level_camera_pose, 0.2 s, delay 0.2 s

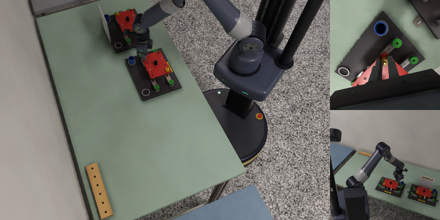R -111 1225 1016, 0 100 0, 12 0 99, 16. Base. Camera 2134, 0 87 50, 100 1 0
R472806504500600500512500599016 B500500500

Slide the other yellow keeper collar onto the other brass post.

R472807504500600500512500599028
